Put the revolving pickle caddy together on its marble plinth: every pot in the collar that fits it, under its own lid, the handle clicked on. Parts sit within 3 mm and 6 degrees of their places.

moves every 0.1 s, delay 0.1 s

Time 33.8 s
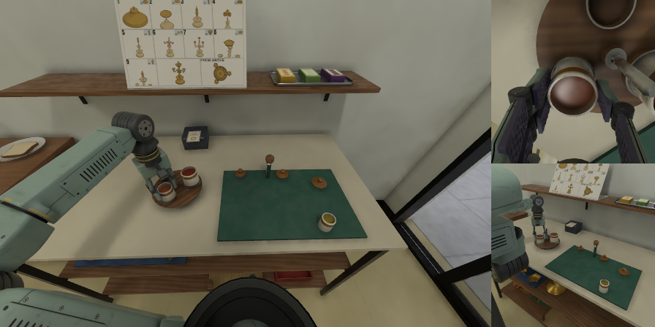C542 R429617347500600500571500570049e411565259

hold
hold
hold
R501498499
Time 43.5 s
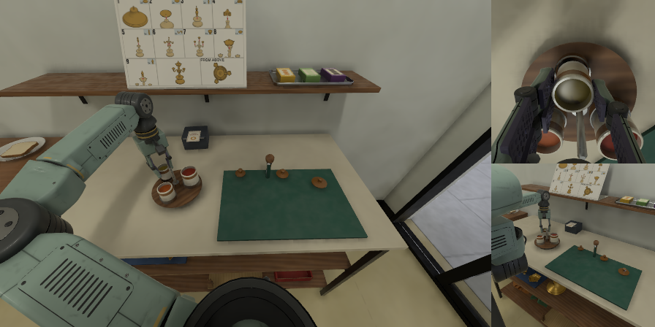C542 R422613369500600500571500570040e416562279

R499508500
R499507500
R500508500
R500508500
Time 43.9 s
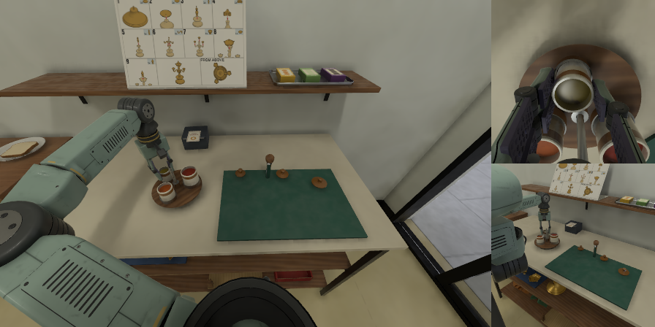C542 R422617368500600500571500570040e416564279

hold
hold
hold
R500500500500500500513
hold
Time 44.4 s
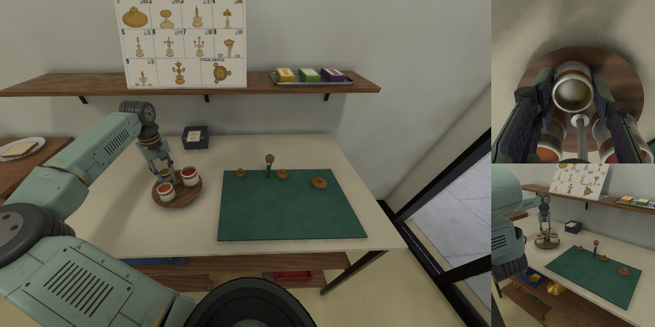C542 R421619369500600500571500570040e416565278

hold
hold
hold
hold
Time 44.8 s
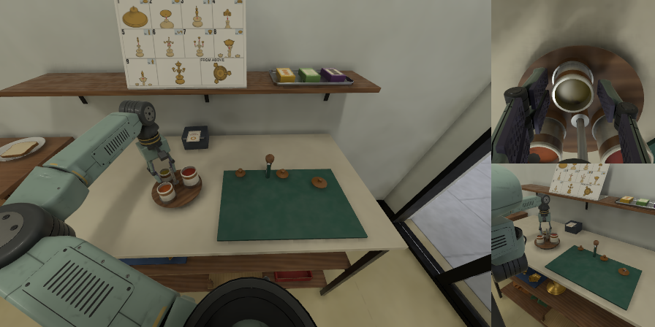C542 R421619369500600500571500570053e416565279

R500493500
R500479500
R501464500
R502452500
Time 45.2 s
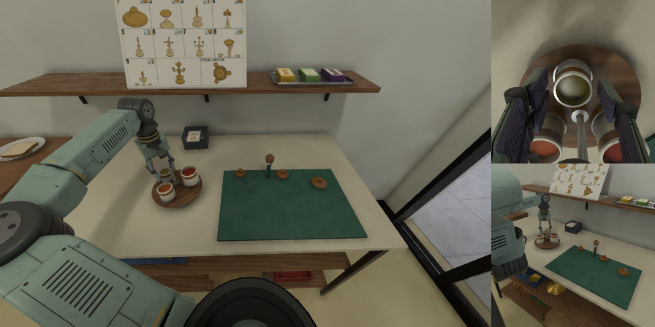C542 R422615368500600500571500570053e416563279

R511452500500500500479
R526459500
R541474500
R550489500
